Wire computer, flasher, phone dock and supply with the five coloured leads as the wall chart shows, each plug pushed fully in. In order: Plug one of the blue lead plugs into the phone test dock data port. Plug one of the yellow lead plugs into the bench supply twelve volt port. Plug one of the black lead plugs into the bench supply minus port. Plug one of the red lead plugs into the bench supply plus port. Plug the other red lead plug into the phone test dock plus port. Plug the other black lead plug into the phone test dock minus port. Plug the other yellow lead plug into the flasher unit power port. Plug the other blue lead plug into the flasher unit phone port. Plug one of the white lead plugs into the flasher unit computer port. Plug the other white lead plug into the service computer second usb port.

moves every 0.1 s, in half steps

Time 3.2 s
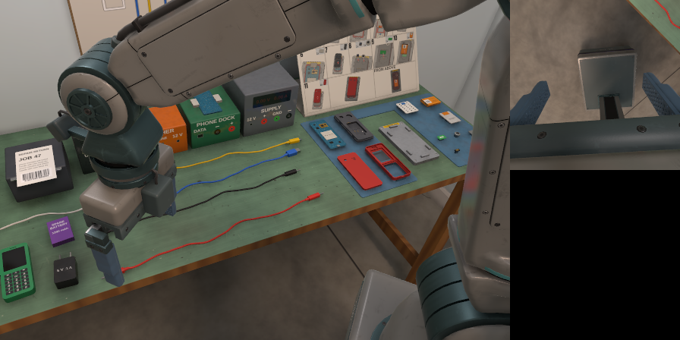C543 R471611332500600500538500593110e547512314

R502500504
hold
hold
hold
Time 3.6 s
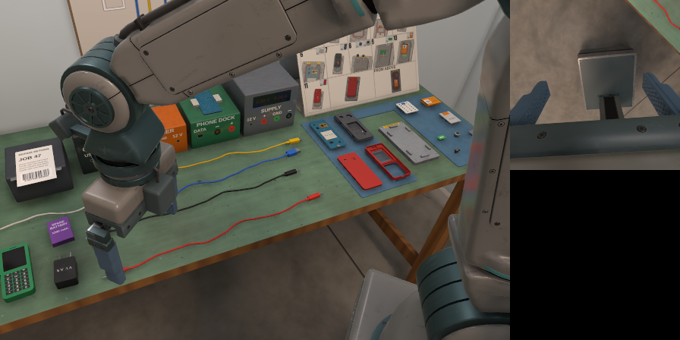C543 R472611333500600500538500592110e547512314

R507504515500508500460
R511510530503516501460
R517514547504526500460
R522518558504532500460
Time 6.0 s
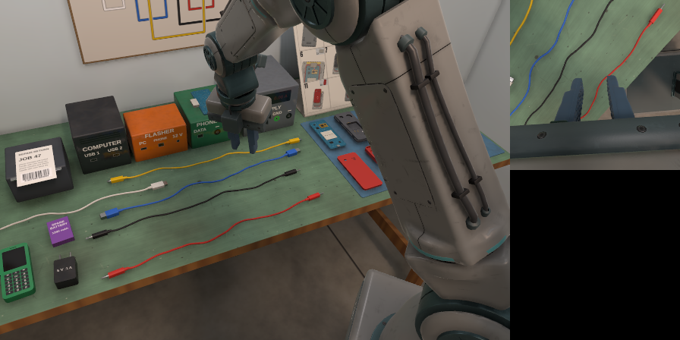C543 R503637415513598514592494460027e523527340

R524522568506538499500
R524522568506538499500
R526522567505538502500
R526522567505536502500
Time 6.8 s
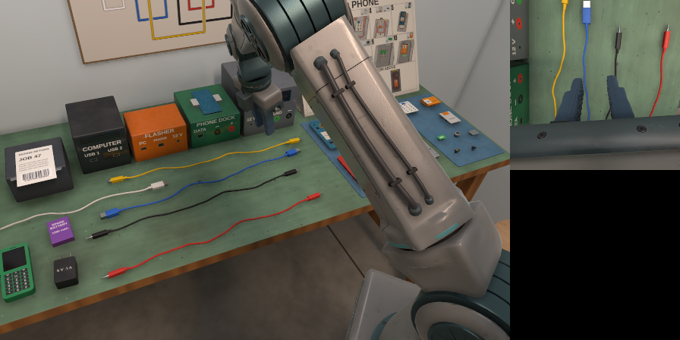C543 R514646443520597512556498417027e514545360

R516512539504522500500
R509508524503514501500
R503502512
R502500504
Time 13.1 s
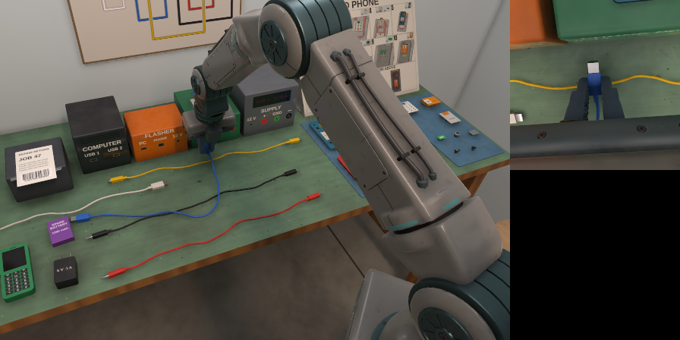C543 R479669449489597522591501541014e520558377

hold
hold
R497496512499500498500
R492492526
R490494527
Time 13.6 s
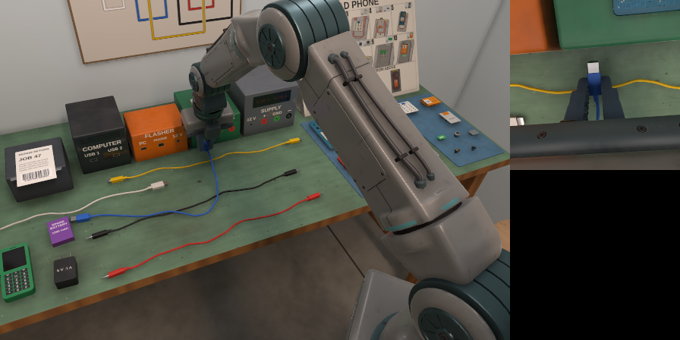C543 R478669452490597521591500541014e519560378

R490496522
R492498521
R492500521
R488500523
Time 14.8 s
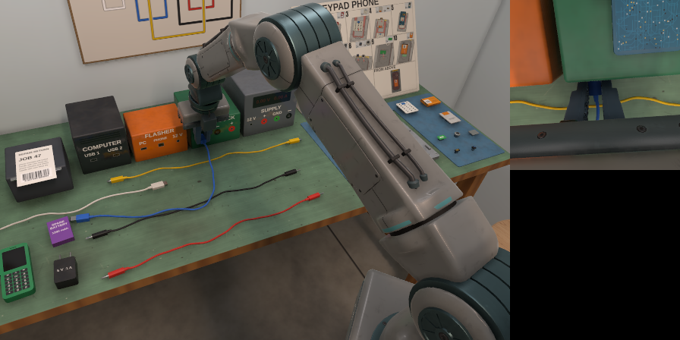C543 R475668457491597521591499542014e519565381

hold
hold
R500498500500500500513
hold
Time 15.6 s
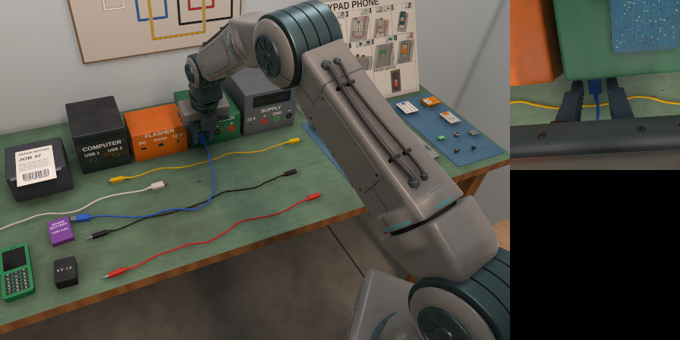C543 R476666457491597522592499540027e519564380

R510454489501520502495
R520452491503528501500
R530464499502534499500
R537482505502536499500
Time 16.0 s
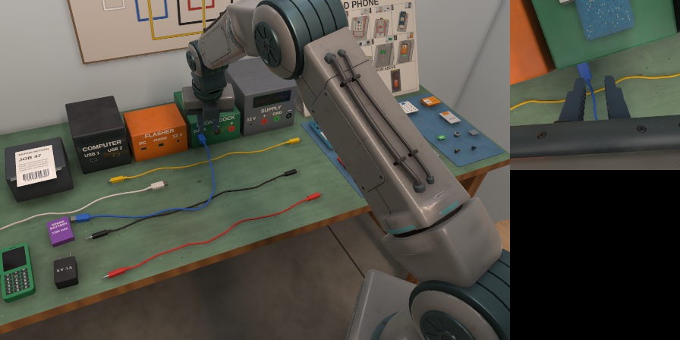C543 R480658455495597525598500522022e518556375

R544496509502536499500
R544500511502536499500
R547504511501536497500
R547504511502536499500
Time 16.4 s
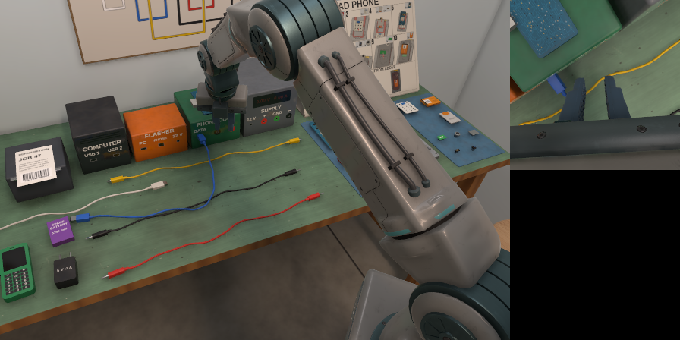C543 R491658458504597526600499491022e517556373

R547504511502538499500
R547502511504538498500
R547504511504536498500
R547504511502536499500
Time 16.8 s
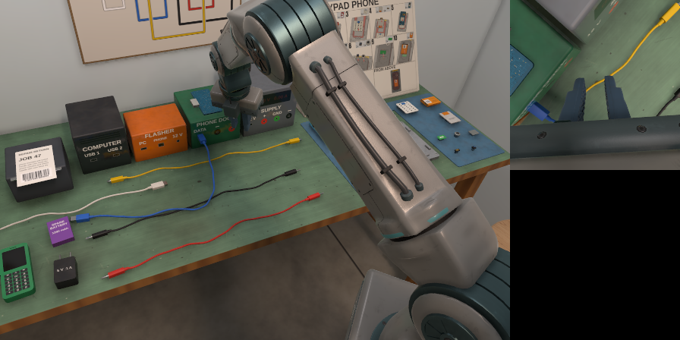C543 R500659460510596526594499466022e515557373

R548504513502536499500
R547504511502536499500
R547502511502536499500
R547502511502538499500
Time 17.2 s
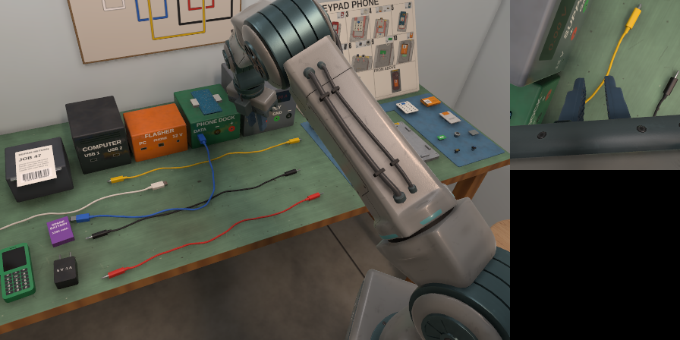C543 R512660463518596523579499439022e515560375

R548504513502538499500
R547506511504536498500
R550510512504536498500
R554514513501536497500
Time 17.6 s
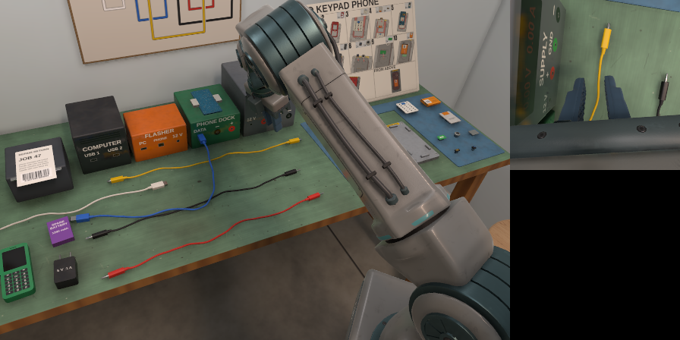C543 R522661466525595518559500419022e515564377

R555520514501534497500
R554526513502532499500
R546526510502526499500
R532520507500516500500
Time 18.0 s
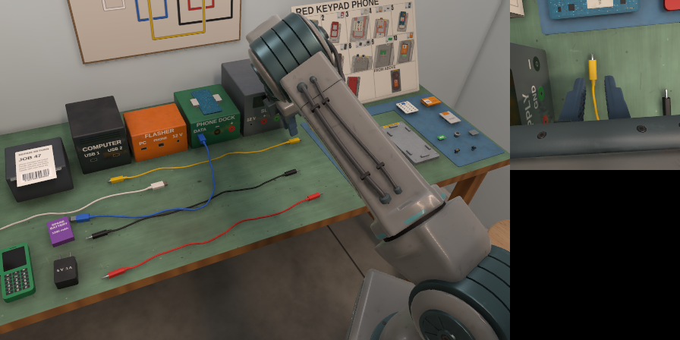C543 R533667468529595513540500408022e517570382

R518512505500508500500
hold
R502500499
hold
hold
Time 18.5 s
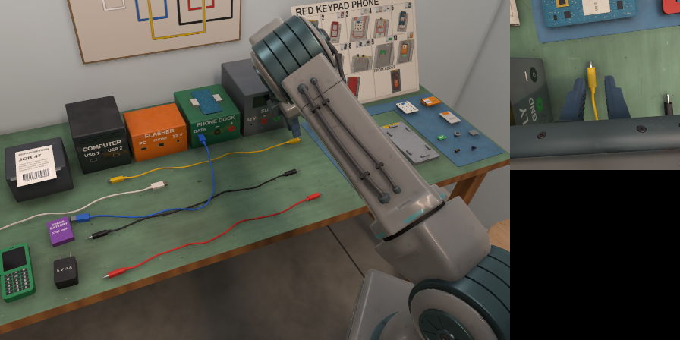C543 R535668469530595512538500407022e518572384

R500518500500502500500
R501536502
R501538502
R500530500501500497500
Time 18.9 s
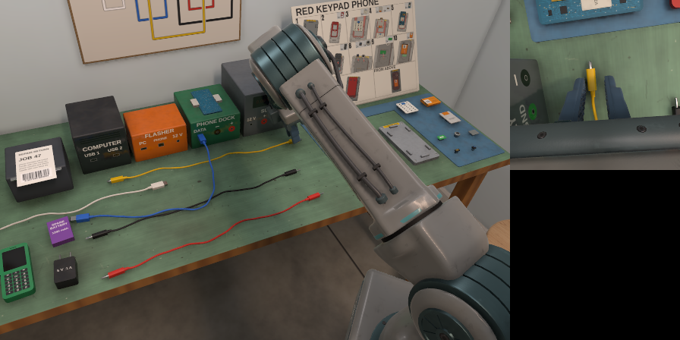C543 R535673469530595512537500407022e518575385

R499520498
R500514500500500500500
R500510500
R500508500
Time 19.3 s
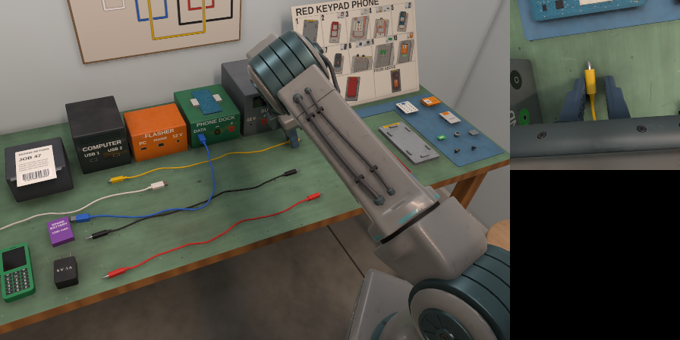C543 R535677469531594512537500407022e517578386

hold
hold
R500504500500500500478
hold
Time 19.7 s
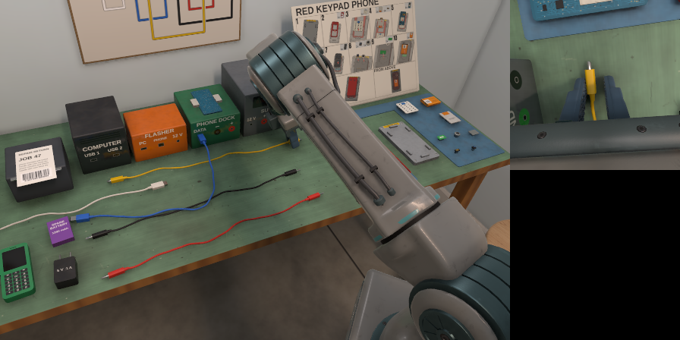C543 R535677469531594512537500407010e517578386

hold
R501500497
R500482491498492501500
R498460486500484500500
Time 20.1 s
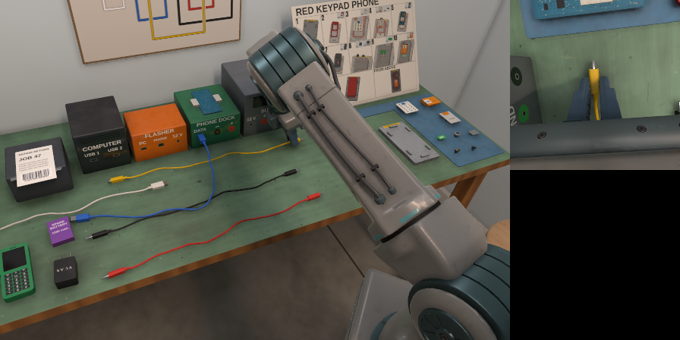C543 R535676468530595513539500408010e517576385

R495442480500476500500
R495438476500470500500
R495450476500466500500
R494466477500464500500
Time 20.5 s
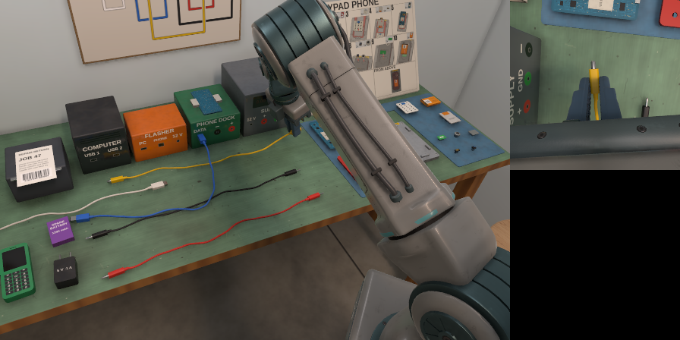C543 R533663463526594520561501421010e518561378

R494478477497464499500
R496484477497464499500
R497488479500466500500
R495492480500466500500
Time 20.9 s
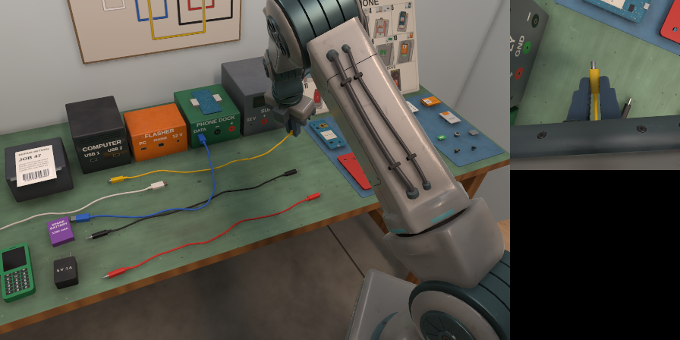C543 R532660458520594526580500440010e522552374

R495494480500464500500
R496496482498464501500
R495496485498464501500
R493498485500464500500
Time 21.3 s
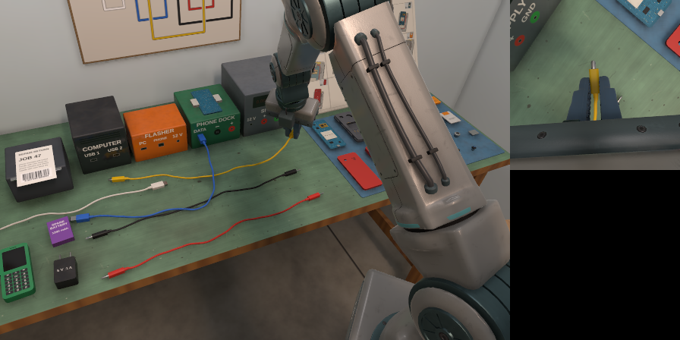C543 R531659454512595530593500464010e528545372

R492498486501464502500
R489498490499464503500
R486498493498464501500
R481500498500464500500
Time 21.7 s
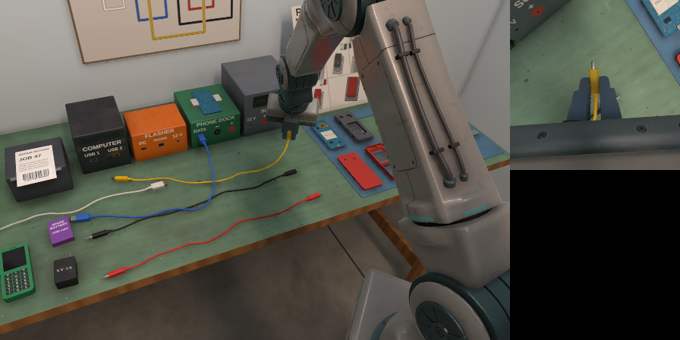C543 R528659452503595532600500491010e536541373

R475504503500464500500
R470506507500462500500
R459508516498462501500
R451510522498464501500
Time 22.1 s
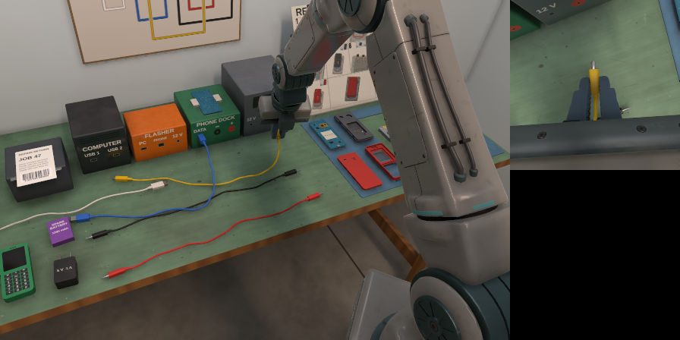C543 R522660454495595532599500516010e541542376

R449514528501468502500
R454518530501472502500
R464524532501478502500
R474530534500484500500
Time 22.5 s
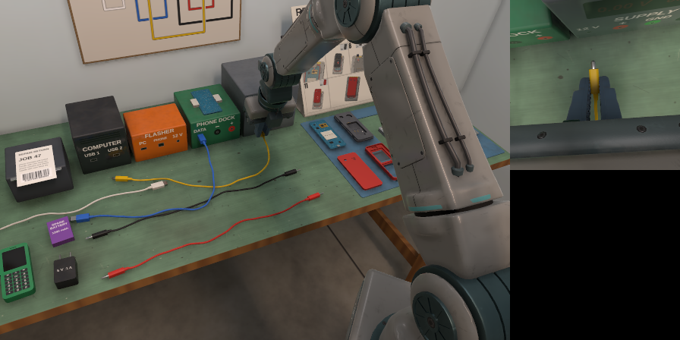C543 R512665462487595530592500538010e543549383

R483528530500490500500
R489522520
R496512511501498502500
hold
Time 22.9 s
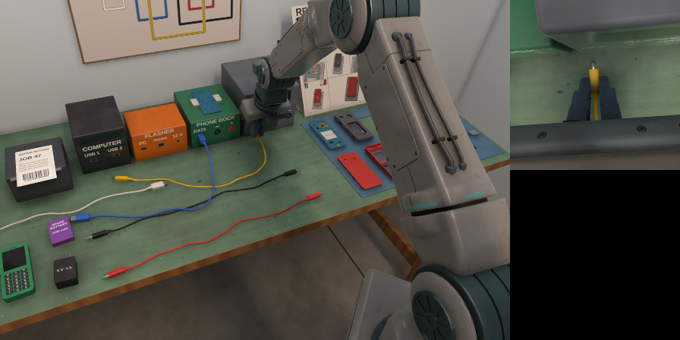C543 R510668466486595529591501542010e543555388

R500500500
hold
R500500500
R498498510502500499500
R494498520
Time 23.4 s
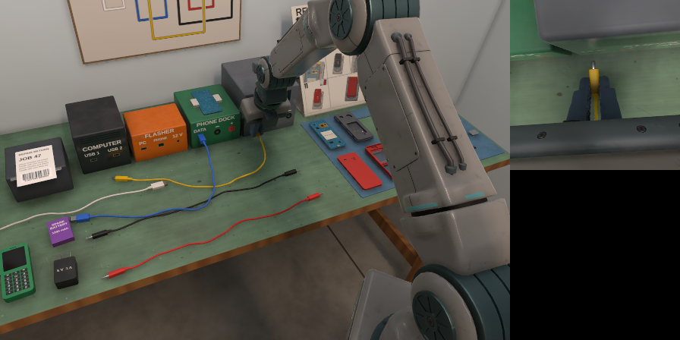C543 R510668467486594530591500542010e543556388

R491498524
R490498522
R489500520502500499500
R488500523
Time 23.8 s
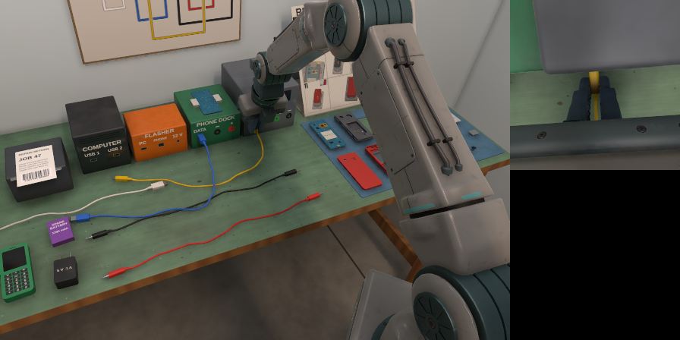C543 R508668471487595529591499541010e542559389

R489500520
hold
hold
R496500506
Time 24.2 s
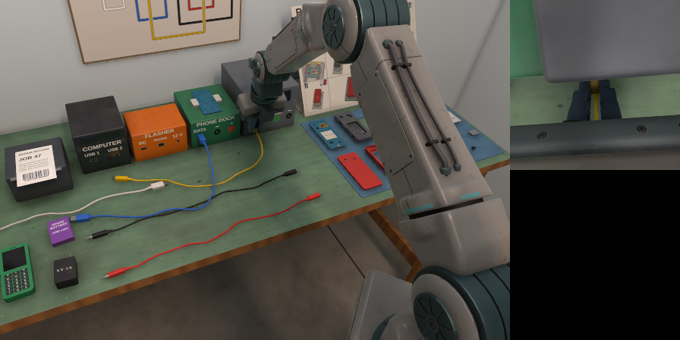C543 R508668471487595529591499541010e541560390

R500500500
hold
hold
R499500498500500500513
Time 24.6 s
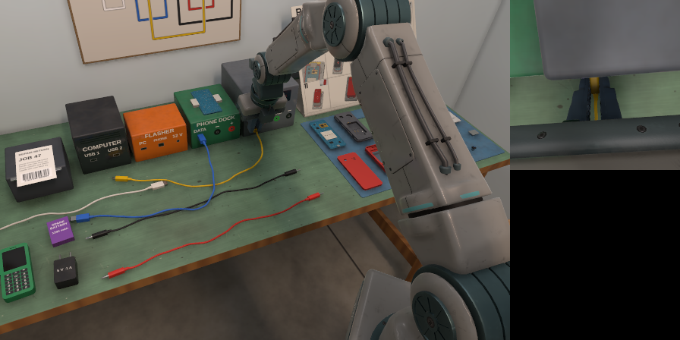C543 R508668471487594531591499541011e542559389

hold
hold
hold
R502496499
R503478497500508500500
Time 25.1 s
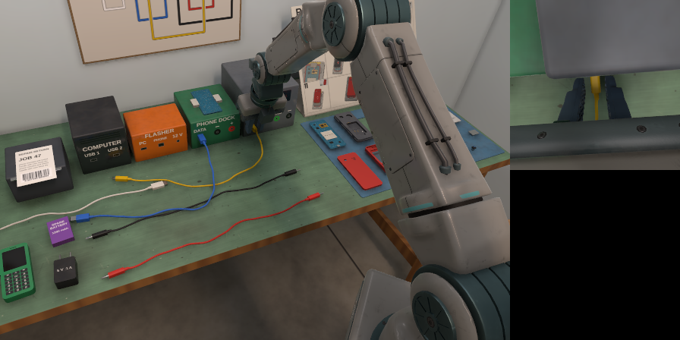C543 R508668471487594531591499541023e542558389

R506458489500516500500
R510454482500524500500
R512462479500532500500
R516476477500536500500
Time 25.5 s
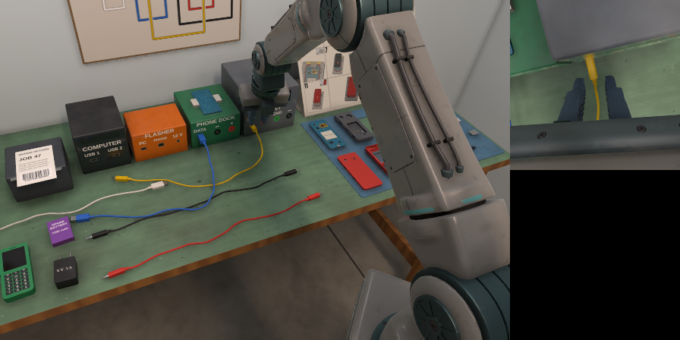C543 R510659468492594532597500525023e538551383

R517488475500538500500
R517498475500538500500
R517504475500538500500
R518506476499538498500
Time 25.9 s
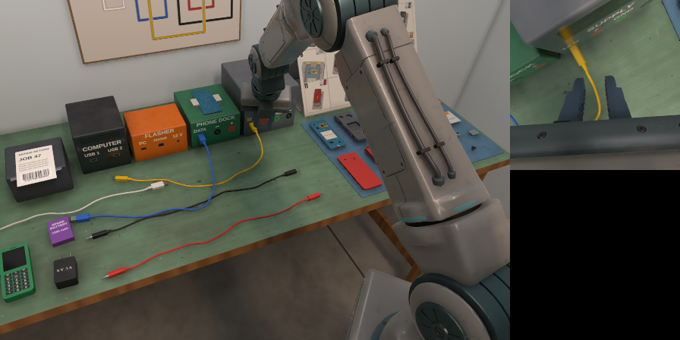C543 R514658462501594533600500496023e530548376

R518504476499538498500
R517504475500538500500
R519506474500538500500
R520506476500538500500
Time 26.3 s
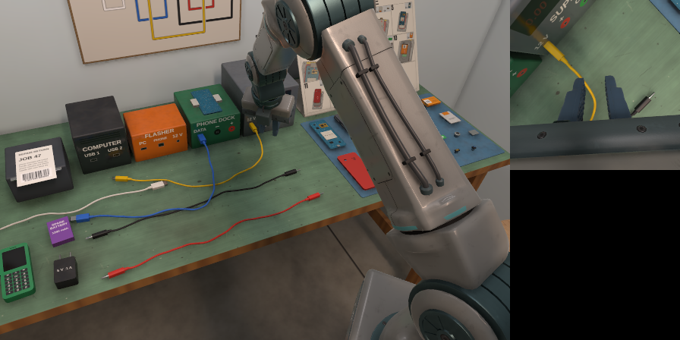C543 R518659456510594531595500468023e523548372

R517506475500538500500
R517504475500538500500
R519506474500538500500
R521508473499536498500
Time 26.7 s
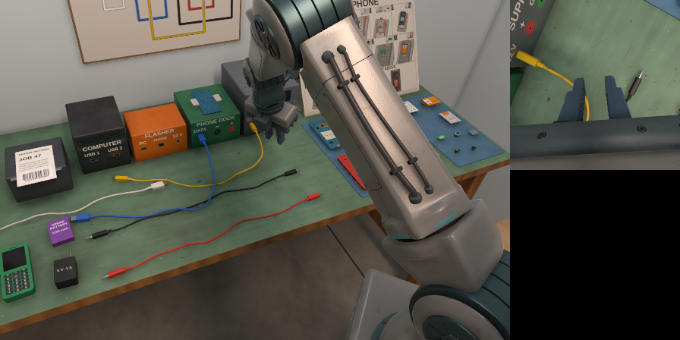C543 R522661451519595527581501442023e517549368

R520508471499536498500
R520510471500538500500
R521514469500538500500
R524518467500534500500
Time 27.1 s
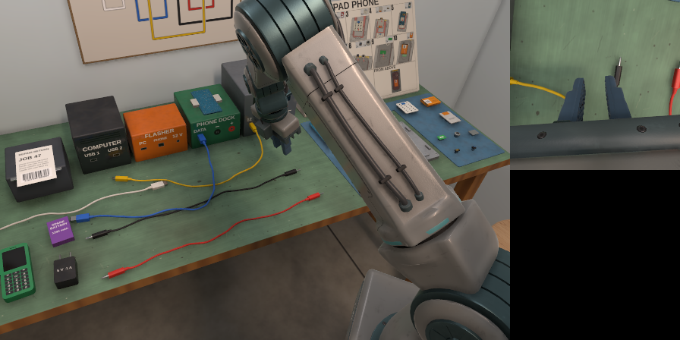C543 R526663444526595520561500421023e512552365

R525522464500530500500
R522520470500522500500
R513514481500514500500
R507506490
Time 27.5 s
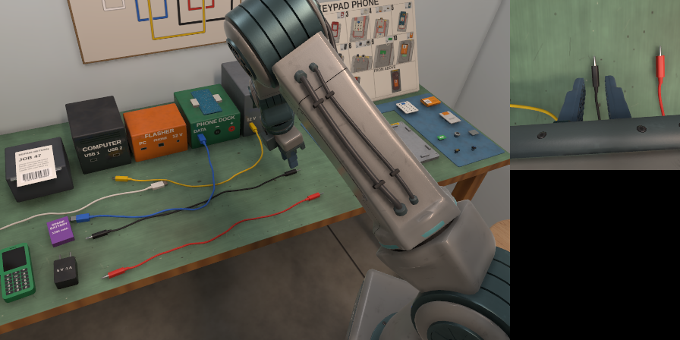C543 R530667438528595516547501412023e510553364

R503502497
hold
hold
R500520500498502501500
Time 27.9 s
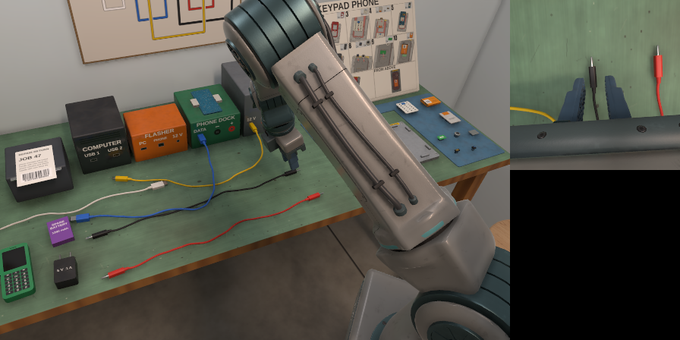C543 R531668438529595515546500411023e510553364

R498538501
R498540501
R498528501
R500520500
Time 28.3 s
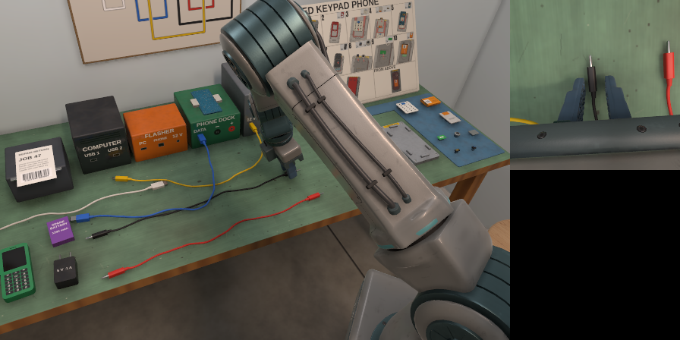C543 R530675438529595514546500411023e509558367

R500514500
R500510500
R500508500
hold
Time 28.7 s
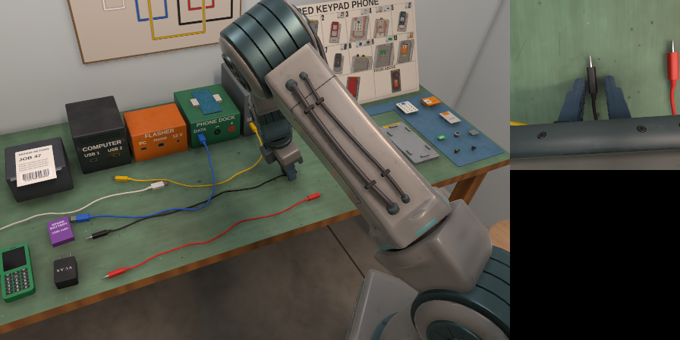C543 R530677438528595515546500411023e508559368

R500506500499500498500
hold
hold
R500504500500500500477
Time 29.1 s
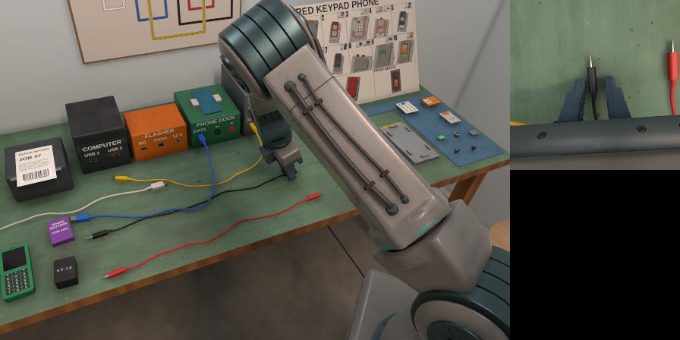C543 R530677438529595515546500411023e508560368

R500502500
R501502497
R503498497
R506480493498498501500
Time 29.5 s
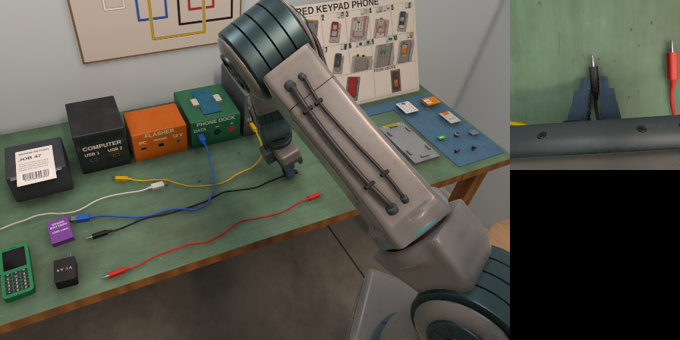C543 R530677438529595515546500411009e508559368

R508456490498496501500
R513432481500494500500
R522418470500490500500
R532418455498488501500e545416453
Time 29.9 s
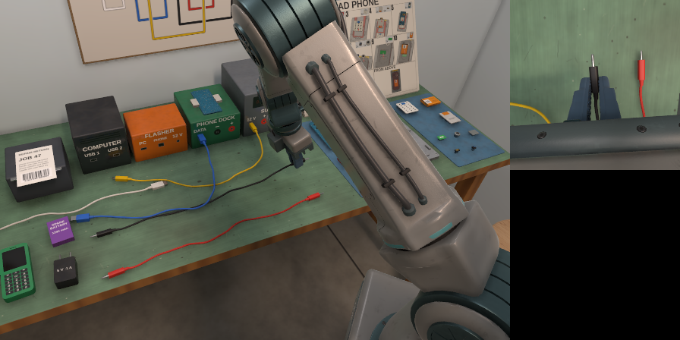C543 R534661432527595517551500414009e512548361

R544426442496488502500
R549436434498488501500
R551442428498488501500
R554442427498488501500
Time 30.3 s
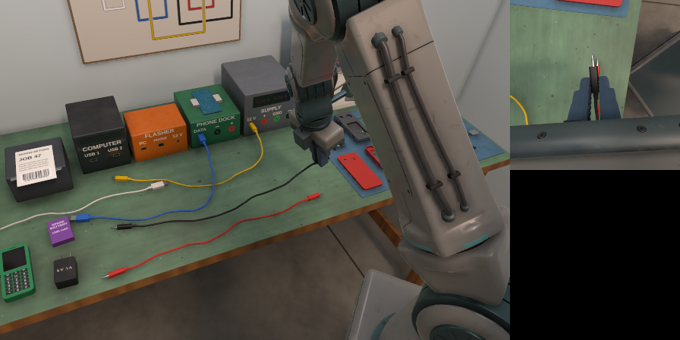C543 R545648418524595518559500420009e524530349

R555444429498486501500
R553446434498482501500
R549448444498476501500
R537466474498470501500
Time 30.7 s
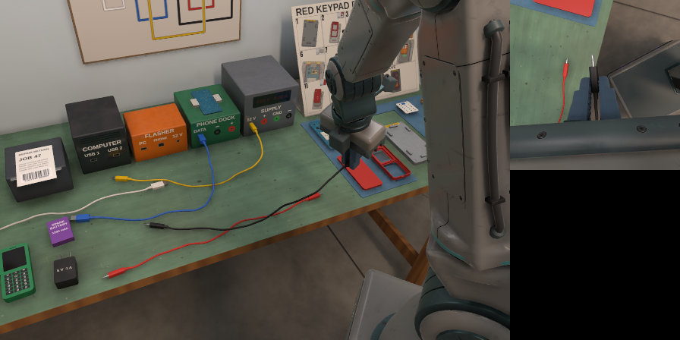C543 R556636405519596521572501430009e541517334

R518488510498466501500
R499508542499464498500
R486520561500462500500
R477530574502462499500
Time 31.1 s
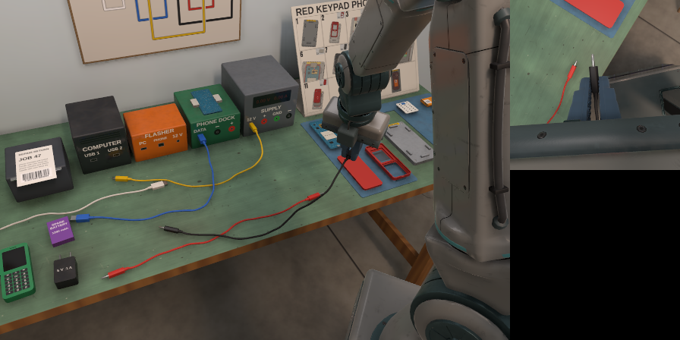C543 R555638414513596525588500453009e545517339

R474536582502464499500
R471538586503464501500
R472538588503462501500
R472536588503462501500
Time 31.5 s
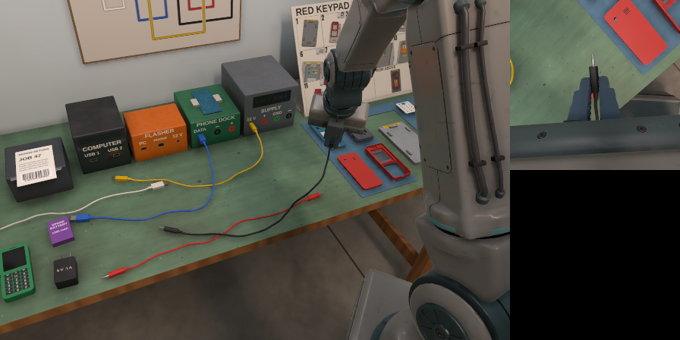C543 R549647433507595529598500479009e545524356

R470536588501464502500
R471536590501464502500
R474538591503462501500
R473538589503462501500
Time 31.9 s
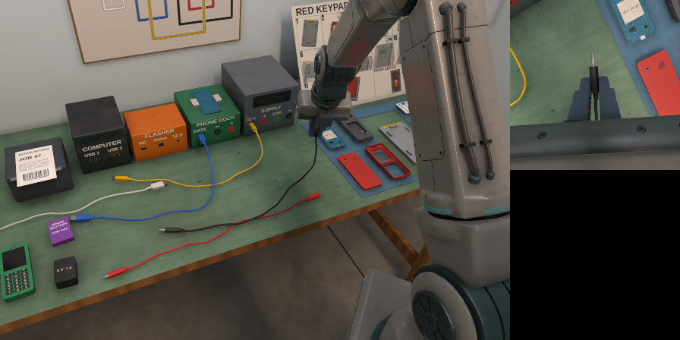C543 R543655453498595530600500507009e550535372

R471536590503464501500
R474534582503468501500
R479534569503470501500
R484534556503474501500
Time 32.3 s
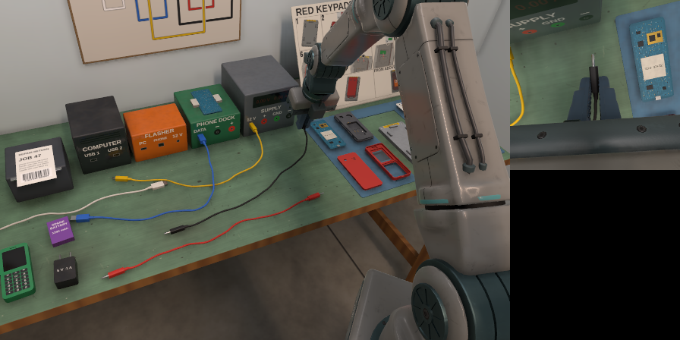C543 R538662469490595530595500531009e556548386

R486534546503480501500
R488532532503484501500
R492524521500488500500
R497512512500494500500
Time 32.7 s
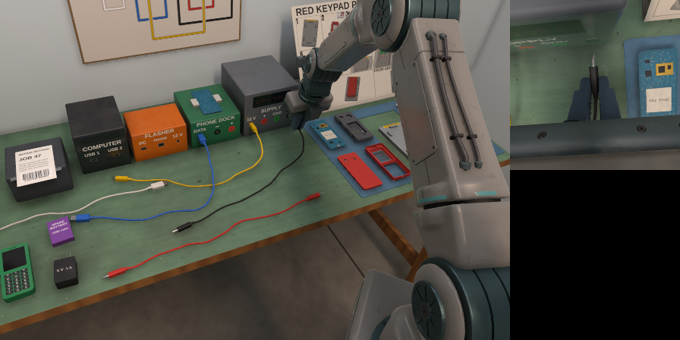C543 R537668476487595529591500541009e559557392

hold
hold
hold
R495498509497498499500
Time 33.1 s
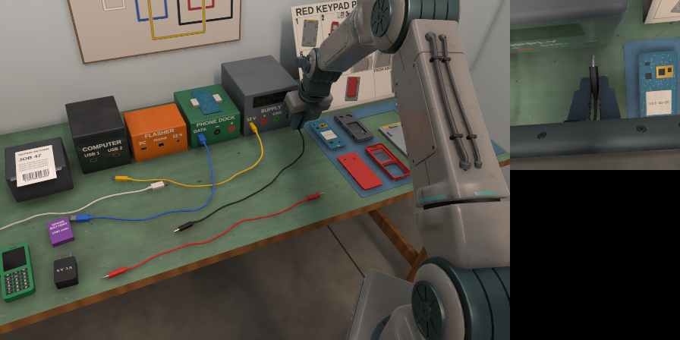C543 R536668477487595529591500541009e559558393

R493496519
R492498521
R491498519
R490498518500500500500
